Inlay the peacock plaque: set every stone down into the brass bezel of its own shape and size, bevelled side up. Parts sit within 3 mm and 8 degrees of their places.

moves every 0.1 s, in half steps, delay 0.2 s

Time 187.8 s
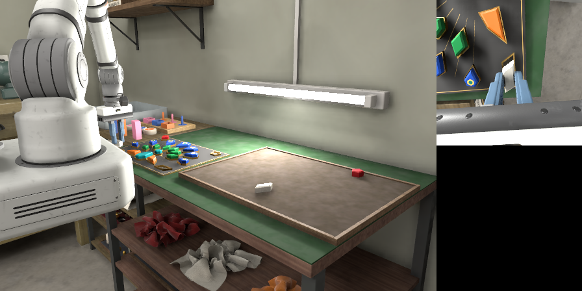C516 R411582553500600500425500433017e415448498

R500510500
R500518500
R500524500
R500520500
R500518500
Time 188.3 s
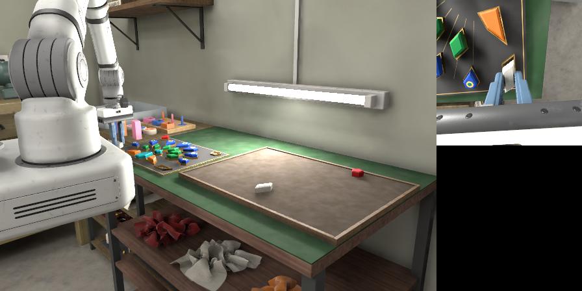C516 R411584553500600499425500433017e415450499

R500514500
R500508500
hold
hold
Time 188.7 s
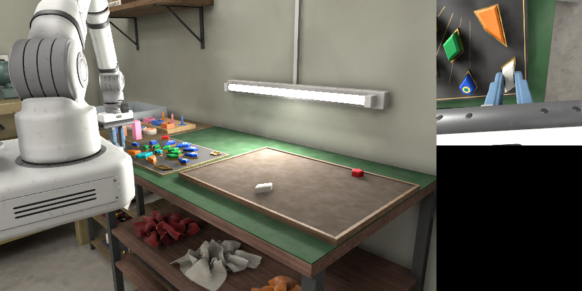C516 R411588553500600499425500433017e415452501

R500502500501500502510
R500502500501500502509
R500502500500500500500
hold
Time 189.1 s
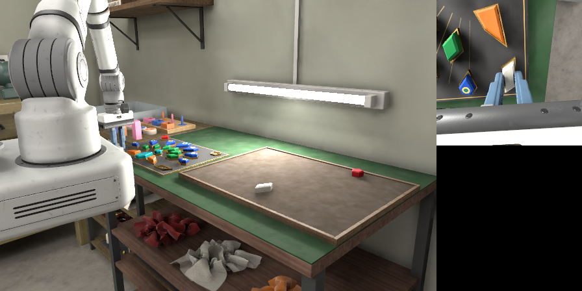C516 R411588553500600500425500433017e415452501

hold
hold
R500494500
R500482500
R507466493500506500500
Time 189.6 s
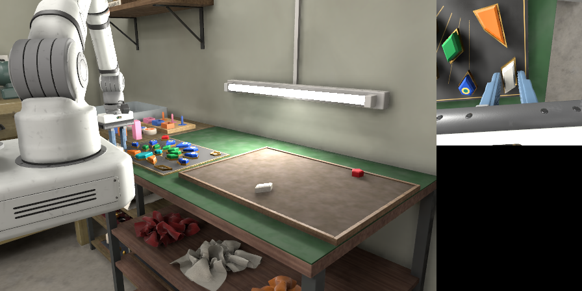C516 R411588553500600500425500433026e415452501

R521454481500516500500
R543454460500526500500
R565462443500534500500
R580476430500540500506
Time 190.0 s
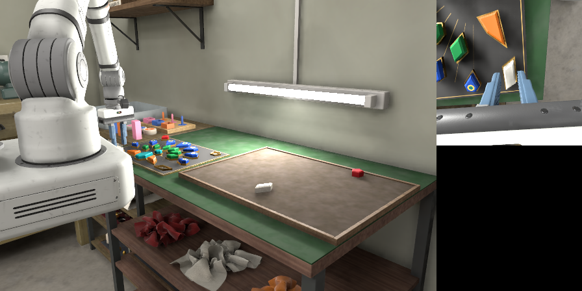C516 R413583551500600500422500437026e416448498

R585488426500542500500
R585496426500542500500
R584500425500542500500
R586500423500542500500
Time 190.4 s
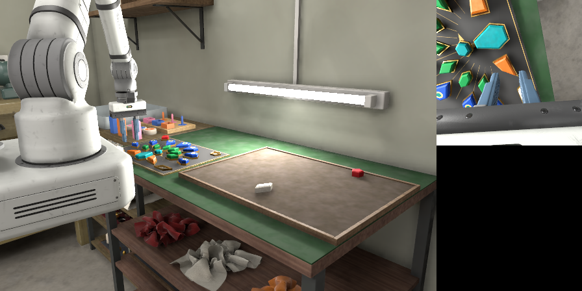C516 R427577538500600500409500459032e424439490

R586500423499542498500
R587500425499542498500
R587500425497542499500
R586500423498542501500
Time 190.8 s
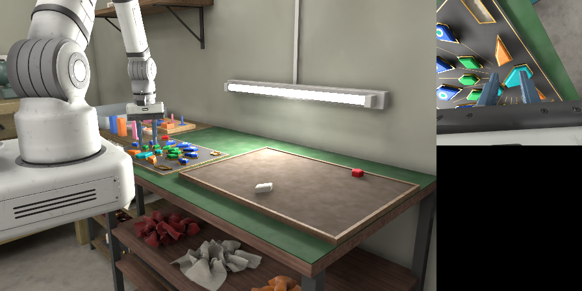C516 R444577523500600500401500487032e435435483

R586500423500542500500
R586500423499542498500
R587500425499542498500
R587500425499542498500
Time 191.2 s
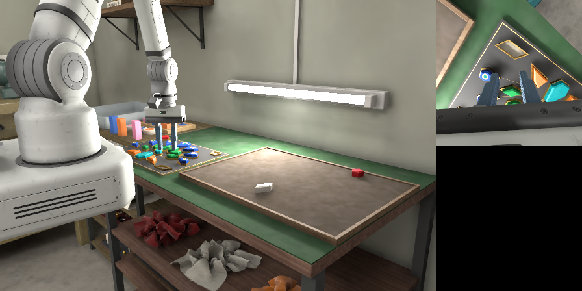C516 R461577508499600500401499517032e447432476

R586500423499542498500
R586498423499542498500
R586498423500542500500
R586500423500542500500
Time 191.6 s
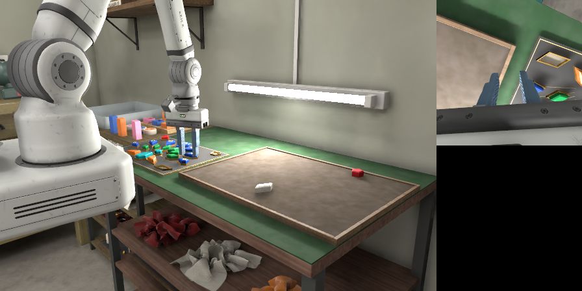C516 R478577493499600500410499545032e458431468

R586500423499542498500
R587500425499542498500
R587500425499542498500
R586500423500542500500
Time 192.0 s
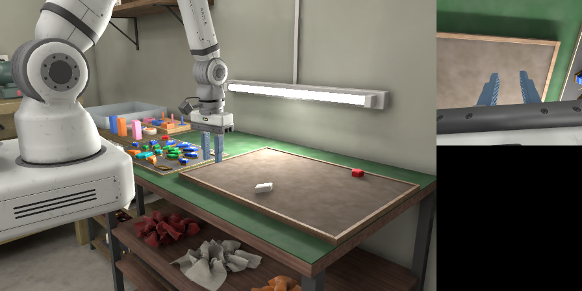C516 R495577478499600500427499569032e469431457

R586500423499542498500
R579504428497542499500
R570508439497542499500
R554512455500538500500
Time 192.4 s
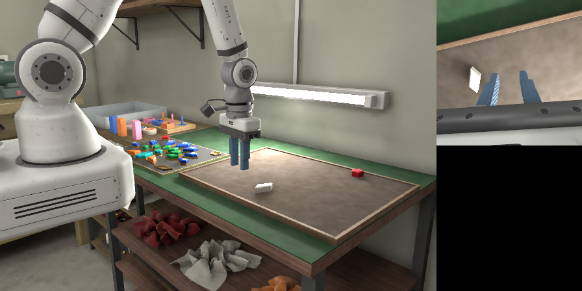C516 R512577463499600501450499587032e478433447

R534516472500530500500
R514514485499518498500
R504508495
R500502500
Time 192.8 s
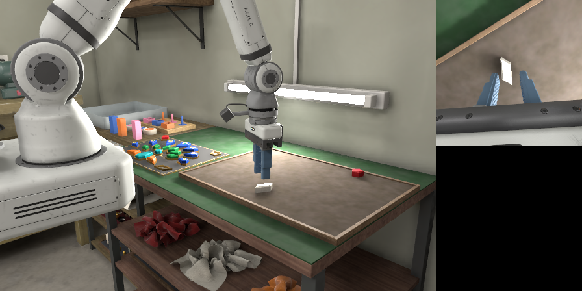C516 R523579453499600500474499597032e485437441

R500500500500500500500
hold
R500502500
R498514501
R498526501
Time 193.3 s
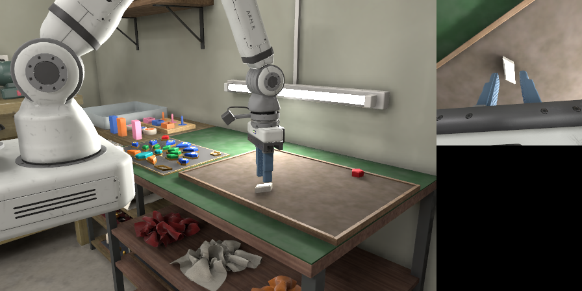C516 R523580452500600500478500597032e486438441

R500530500
R500526500
hold
hold
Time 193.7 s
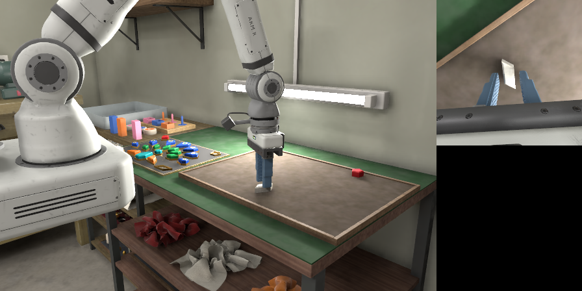C516 R523585452500600500478500597032e489440442

hold
R500500500500500500477
hold
hold
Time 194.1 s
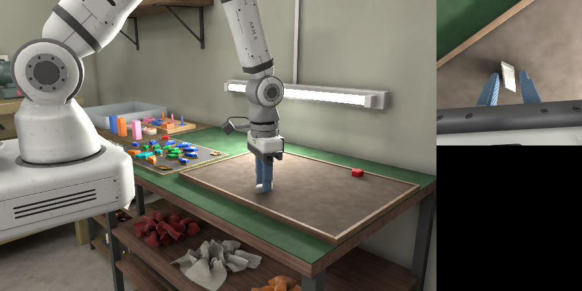C516 R523586452500600500478500597032e490442442

hold
hold
hold
R499492498
R499480498
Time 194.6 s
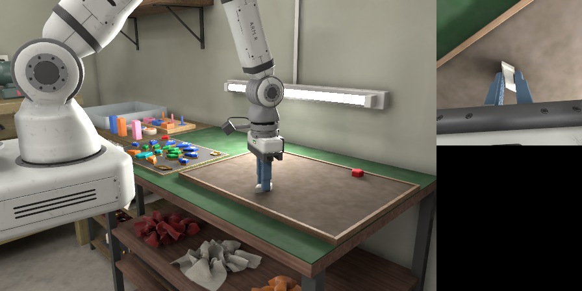C516 R523586452500600500478500597017e490442442

R490468507500504500500
R472460522500514500500
R447460539500524500500
R426468554500532500500
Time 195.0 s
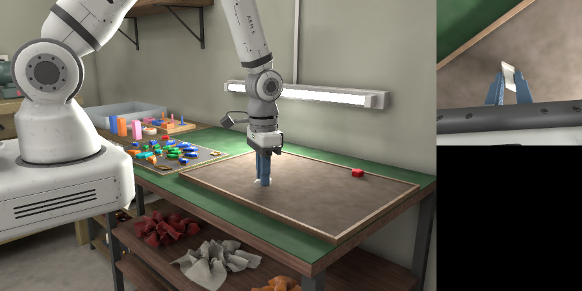C516 R522582453500600500479500598017e487439441

R412482563500536500500
R409494568501538502500
R407500569501538502500
R407500569503538501500
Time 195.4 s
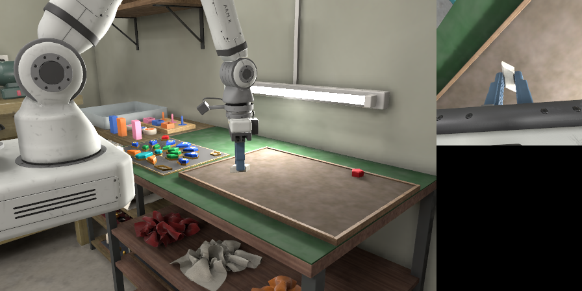C516 R507577464500600499502501600017e477433447

R405500571502538499500
R405500571500538500500
R405500571501538502500
R405500571501538502500
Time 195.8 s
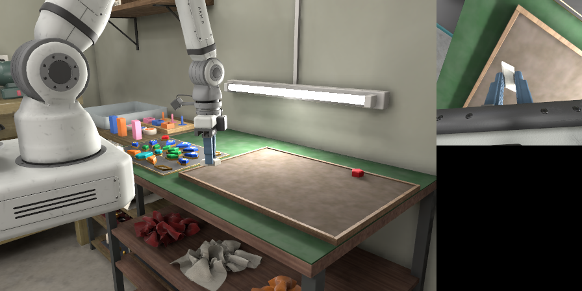C516 R489577478501600500528500596017e467430457

R407500569501538502500
R407502569501538502500
R414508565501538502500
R422514556501538502500
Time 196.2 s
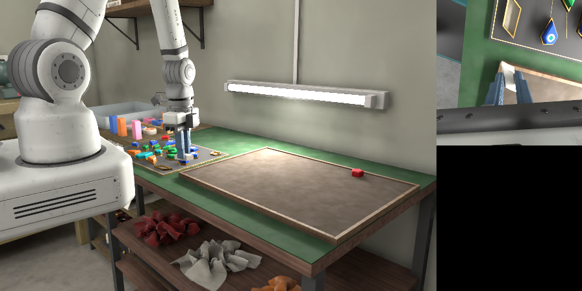C516 R470577491500600499551500586017e455430467

R444520542501534502500
R467524526501528502500
R486520512500518500500
R495510503500508500500
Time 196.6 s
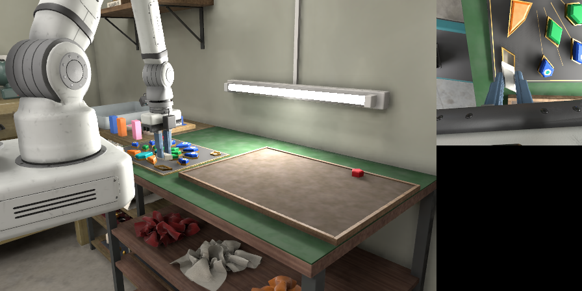C516 R457580501500600500571500571017e446432476

hold
hold
hold
R501510502
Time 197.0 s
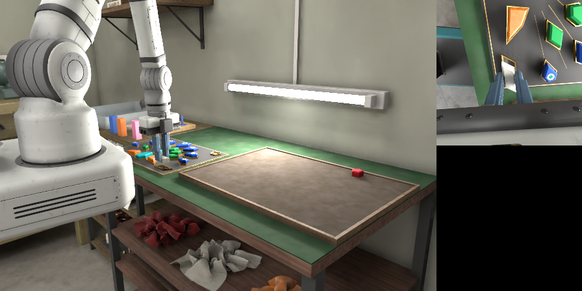C516 R456582502500600500575500567017e446434479

R501518502
R503524501500502500500
R503520501
R500518500
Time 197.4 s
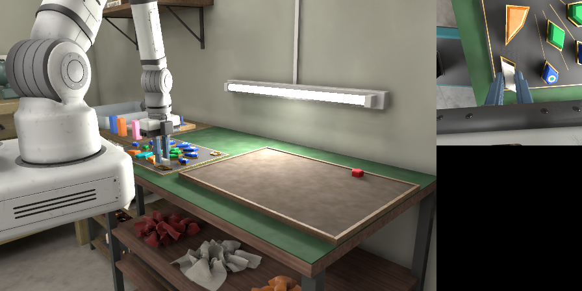C516 R456584502500600499575501567017e446435480

R500516500
R500510500
hold
hold
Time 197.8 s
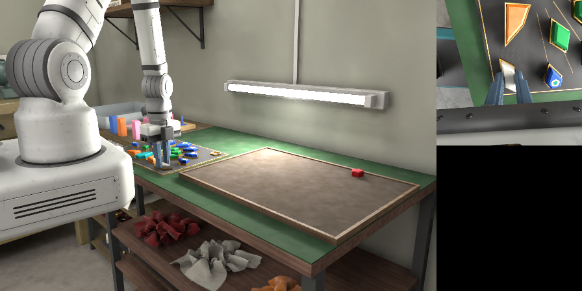C516 R456588502500600499575501566017e448438483

R500502500500500500510
R500502500500500500509
hold
hold
hold
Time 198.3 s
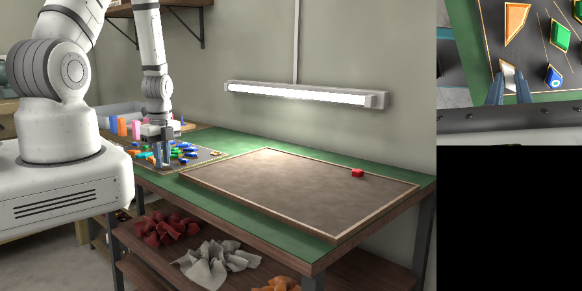C516 R456588502500600500575501566017e448438483

hold
R500492500
R500480500
R512464496500496500500
R531452493500488500500
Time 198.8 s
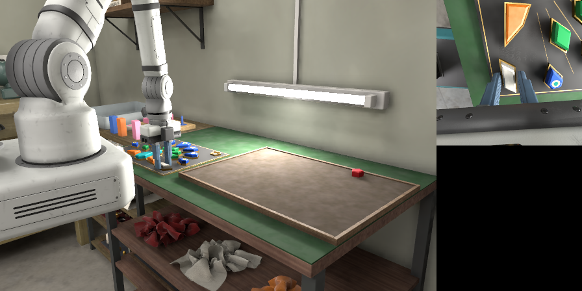C516 R456588502500600499575501566026e448438483

R561454487500480500500
R591464481500472500500
R612478476500468500517
R618490474500468500500
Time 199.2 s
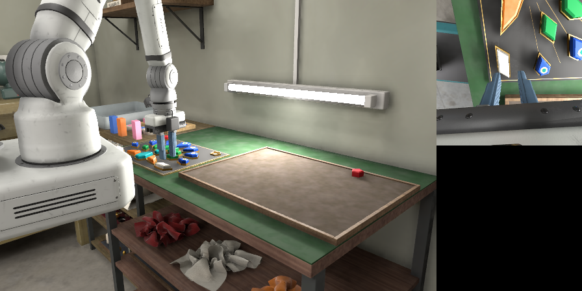C516 R462579501500600500570500571026e449432475

R618496474499468498500
R618500474499466498500
R620500473499466498500
R620500473499466498500
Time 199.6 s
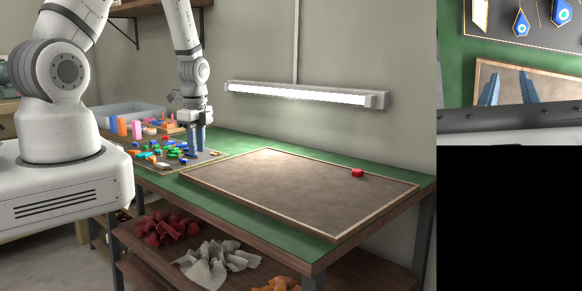C516 R484577496499600500553500585035e461433468

R618500474501466497500
R615500473502468499500
R617500472500468500500
R618498474499468498500
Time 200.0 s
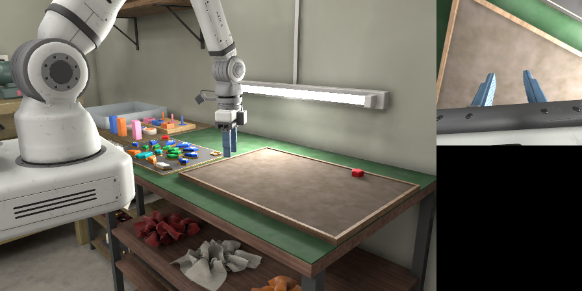C516 R508577491500600500531500595043e473437463

R618498474499466498500
R617498475499466498500
R615500473500468500500
R617500475500468500500
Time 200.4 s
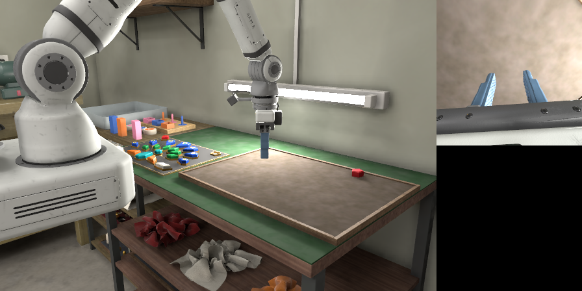C516 R532577486500600500509500600043e484443458

R618500474500468500500
R618498474499466498500
R615500473501468497500
R615500473501468497500
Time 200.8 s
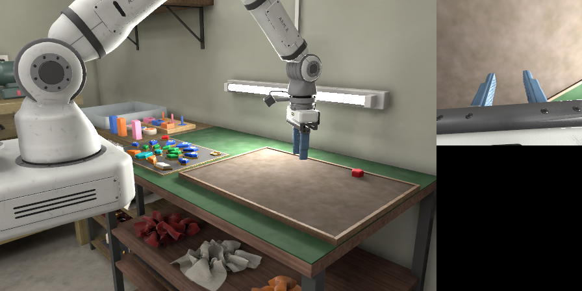C516 R555577481499600500487500599043e495453454

R608504476500468500500
R596510480500466500500
R570514485500470500500
R544518489501478497500
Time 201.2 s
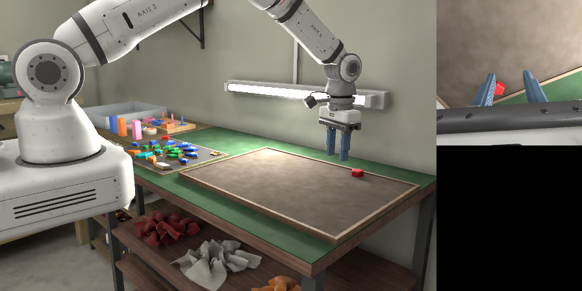C516 R578577475499600500465500594043e506467450

R519516496501486497500
R506510498
hold
hold
